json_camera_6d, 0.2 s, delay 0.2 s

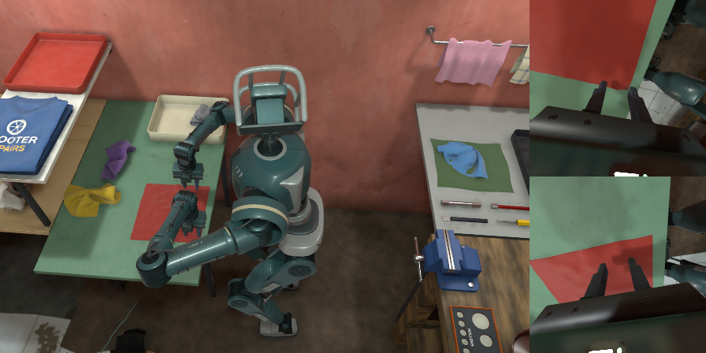R -293 36 1787, -3 61 79, 100 6 -1, 37. L -265 207 1654, -2 61 79, 100 7 -3, 38. Base. Camera 2274, -1 -61 -79
{"right": {"position": [-0.293, 0.036, 1.787], "rotation": [0.054, -0.792, 0.608, 0.998, 0.058, -0.013], "gripper": 0.037}, "left": {"position": [-0.265, 0.207, 1.654], "rotation": [0.074, -0.785, 0.615, 0.997, 0.073, -0.026], "gripper": 0.038}, "base": [0.000, 0.000, 0.000]}

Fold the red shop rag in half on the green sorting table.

{"right": {"position": [-0.239, 0.035, 1.799], "rotation": [0.051, -0.790, 0.611, 0.998, 0.058, -0.008], "gripper": 0.037}, "left": {"position": [-0.255, 0.210, 1.663], "rotation": [0.059, -0.791, 0.609, 0.998, 0.065, -0.012], "gripper": 0.038}, "base": [0.000, 0.000, 0.000]}
